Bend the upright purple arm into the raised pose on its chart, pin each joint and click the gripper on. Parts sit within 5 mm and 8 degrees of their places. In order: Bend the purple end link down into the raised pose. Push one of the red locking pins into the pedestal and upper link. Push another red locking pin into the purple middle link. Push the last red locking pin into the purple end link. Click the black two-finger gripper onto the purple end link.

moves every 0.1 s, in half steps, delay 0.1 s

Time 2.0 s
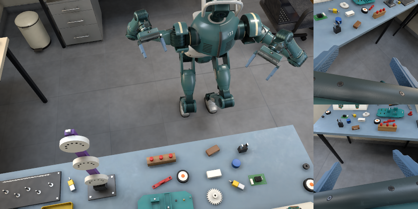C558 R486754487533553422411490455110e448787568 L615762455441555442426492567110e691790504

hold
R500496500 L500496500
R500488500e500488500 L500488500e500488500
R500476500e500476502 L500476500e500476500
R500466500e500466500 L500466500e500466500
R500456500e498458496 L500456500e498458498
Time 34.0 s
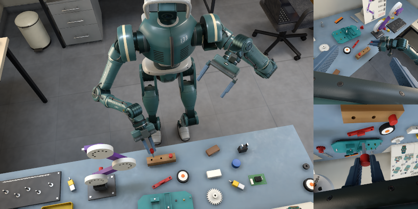C558 R477792364537553424589502545018e406789455 L545718402441555442426492567110e620746451

R440464508443500484500
R440462510443500486500
R438464510444500488500
R436466508444504490500
R430466509444508492500
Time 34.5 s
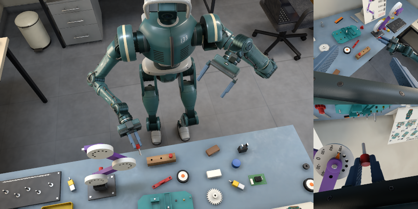C558 R461782367541504409590515542018e400791481 L545718402441555442426492567110e620746451

R426468509444512492500
R428470507444516492500
R434472502448518494500
R450476492458516494500
R465480481468512493500
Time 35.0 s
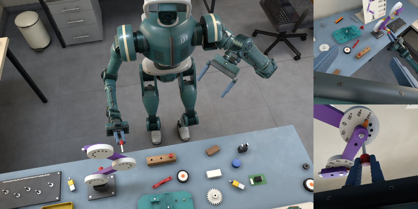C558 R444774368529459414595525520018e418802490 L545718402441555441426492567110e620746451

R481490485482508497500
R496498494
hold
R500498500500500498500
hold
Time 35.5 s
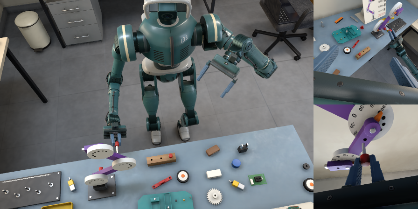C558 R442773366525451416596524515018e423804487 L545718402441555441426492567110e620746451

R502500500
R504500498
R506498494
R506498492
R508498492
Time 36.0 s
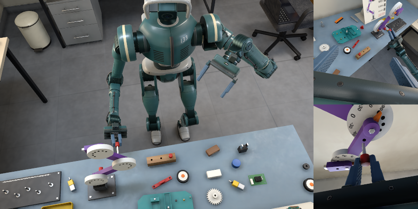C558 R443772365525451417596524515018e424804486 L545718402441555441426492567110e620746451

R506498492498500502500
R504498490
R504500490
R504500490
R502500490
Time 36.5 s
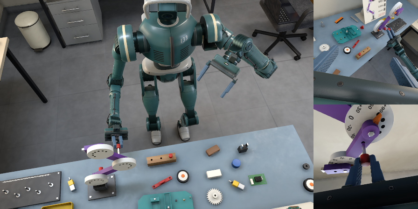C558 R444772363526451417596525515018e424804483 L545718402441555441426492567110e620746451

R502500488
R502500488
R502500490
R502500490
R502500490
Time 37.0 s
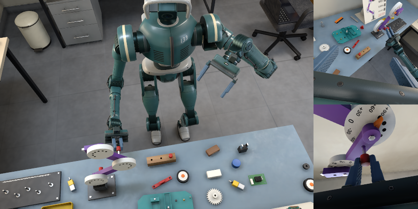C558 R444772360526450417596525515018e425804480 L545718402441555441426492567110e620746451

R502500490
R502500490
R502500490
R502500490
R502500490
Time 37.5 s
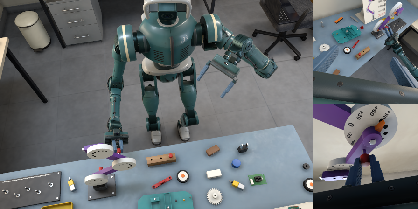C558 R445772357526451417596525515018e425804477 L545718402441555441426492567110e620746451

R502500490
R502500488
R502500488
R502500490
R502498492
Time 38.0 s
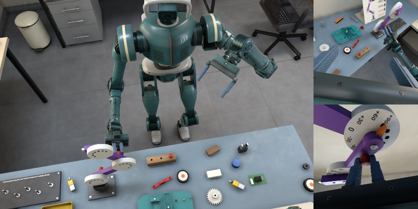C558 R445772354526451417596525515018e425804474 L545718402441555441426492567110e620746451

R500498494
hold
hold
R500498498500500500510
R500498500500500500506
hold
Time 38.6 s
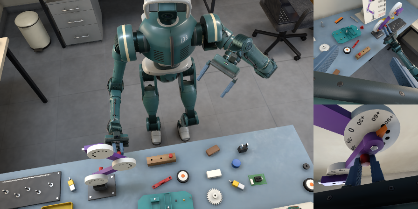C558 R445772354526451417596525515027e425804474 L545718402441555441426492567110e620746451

R498500508
R493502536
R494504562504500500500
R516516557522498503500
R545528538542496506521
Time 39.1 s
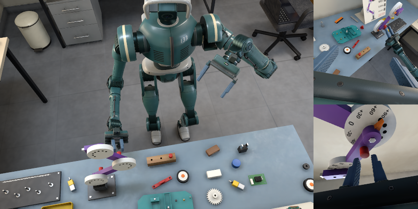C558 R445773362526454415596525516024e422803485 L545718402441555441426492567110e620746451

R565538520552496508500
R572542507554496508500
R574544503554496508500
R574544505554498508500
R574544507556498510500
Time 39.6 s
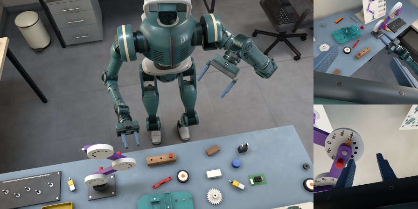C558 R463783366531500405593520530045e415800483 L545718402441555441426492567110e620746451

R572546509556496510500
R570546511556496512500
R571546513556494512500
R569542515556494512500
R565540518556494512500
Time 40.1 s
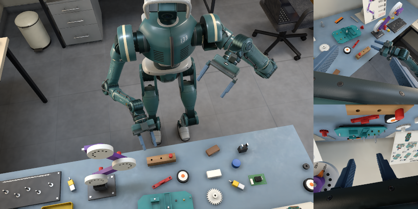C558 R482795369531550419591510541045e422800462 L545718402441555441426492567110e620746451

R563538518555496514500
R559538516553496514500
R548540510544498512500
R536540503532498511500
R520526501518500505500
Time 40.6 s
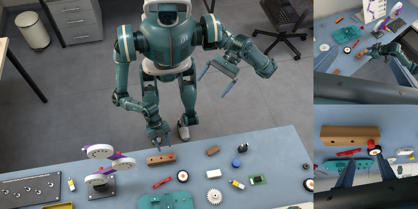C558 R498805373525583451589501546045e439797445 L545718402441555441426492567110e620746451

R506508500
hold
hold
R506516490500500500497
R513532481500500500492
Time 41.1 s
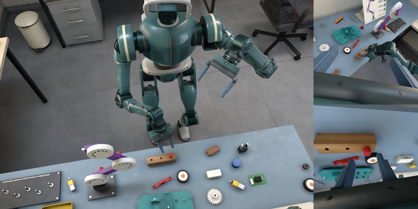C558 R500809372524586455589500546045e441797444 L545717402441555441426492567110e620746451

R517538477
R515538477500500500487
R511532484
R508524488
hold
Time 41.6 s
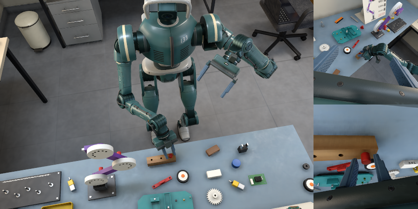C558 R503818367523586455589500546032e443797444 L545718402441555441426492567110e620746451

R500502498
hold
R500500500500500500468
hold
hold
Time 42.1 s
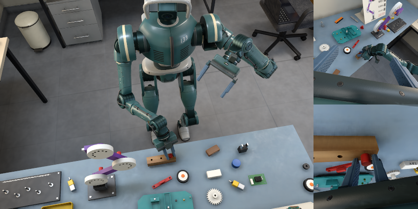C558 R503818367523586455589500546019e443797444 L545718402441555441426492567110e620746451

hold
hold
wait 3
R500452500
R496404498496500498500
R476394493482500491500
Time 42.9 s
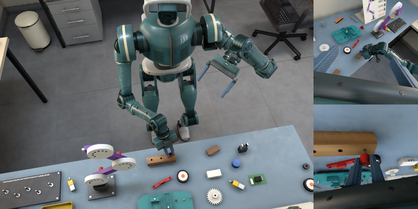C558 R503808367524586454589500546018e444795441 L545718402441555441426492567110e620746451

R453412486467502483500
R435430482457502480500
R427440483453504480500
R423446487451504480500
R420446493451506480500
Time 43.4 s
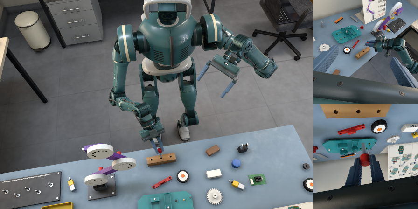C558 R486788362535557426590501544018e427798452 L545718402441555442426492567110e620746451

R416442499449506480500
R414440503449506482500
R410438507449508482500
R406436511449510482500
R399434516449510484500
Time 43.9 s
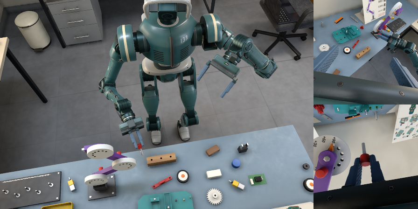C558 R462772364536511407593504537018e411798475 L545718402441555442426492567110e620746451

R395434518451512484500
R393436518455514484500
R389438518455514484500
R387438518457514486500
R390444514459516485500
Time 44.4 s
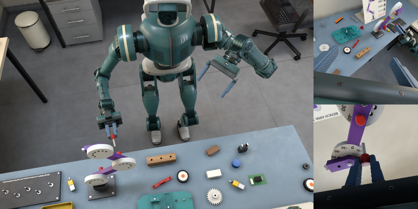C558 R433754369524467409597504524018e404794489 L545718402441555442426492567110e620746451

R410454499468516487500
R435468486476512491500
R466484487486506495500
hold
hold
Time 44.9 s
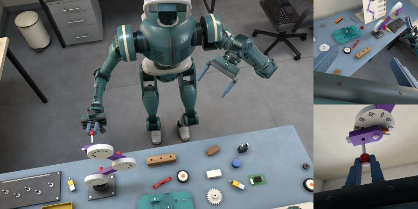C558 R418747368514449415599501516018e405795487 L545718402441555441426492567110e620746451

hold
hold
hold
R500498496
R502496494
R504496492
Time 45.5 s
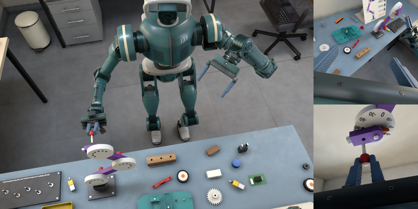C558 R418746367514449415599501516018e406795486 L545718402441555441426492567110e620746451

R504496490
R504498490
R504498490
R502498490
R502500490
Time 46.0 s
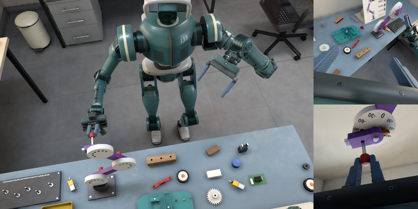C558 R419746365514449415599501516018e406796483 L545718402441555441426492567110e620746451

R502500490
R502500490
R502500490
R502500490
R502500490
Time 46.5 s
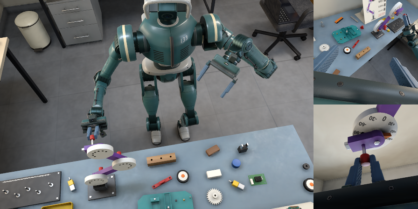C558 R420746362514449415599501516018e406796480 L545718402441555441426492567110e620746451

R502500490
R502500490
R502500490
R502500490
R502500490
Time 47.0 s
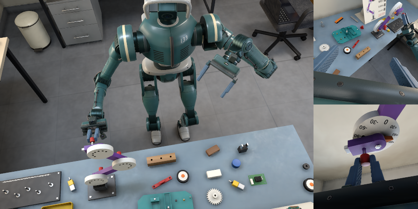C558 R420746359514449415599501516018e407796477 L545718402441555441426492567110e620746451

R502500490
R502500490
R502500488
R502500488
R502500490
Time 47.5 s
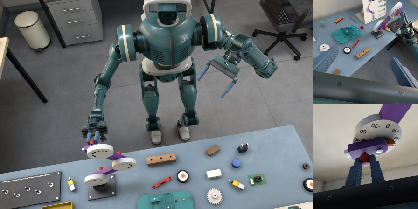C558 R421746356514449415599501516018e407796474 L545718402441555441426492567110e620746451

R502500490
R500500492500502500500
hold
hold
hold
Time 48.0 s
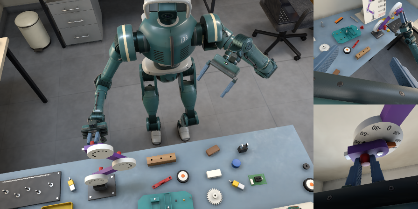C558 R421746355513449415599501515018e408796473 L545717402441555441426492567110e620746451

R500500498500500500510
R500500500500500500506
hold
R498498508
R495500534
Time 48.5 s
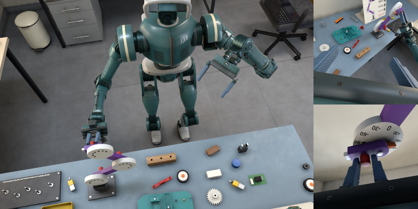C558 R421746356513449415599501515024e408796474 L545718402441555441426492567110e620746451

R496504558502498500500
R526514555516490503500
R561526536532482507540
R584536511542478508540
R592540493546476508540
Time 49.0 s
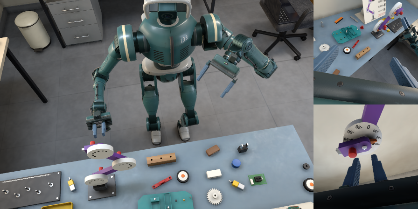C558 R431751366525468408597500526034e401792486 L545718402441555441426492567110e620746451

R589538483548478508536
R585538483548480508500
R578538485550484508500
R568540490552488510500e491478426
R558544498552494512500e501482426
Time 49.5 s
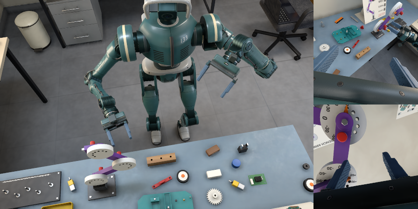C558 R453761362540513409592491539070e396786470 L545718402441555441426492567110e620746451

R550546504551498514500e507482426
R540550513551502516500e513482429
R533556521551504518500e520486433
R529560531551508520500e526492439
R525564539549510520500e534498445
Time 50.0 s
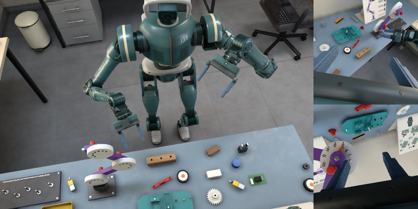C558 R464775366532558425594488531070e400782452 L545718402441555441426492567110e620746451

R522566547547514520500
R518566551543516522500
R514554548537514521500
R512542542529510515500
R505522524516506507500
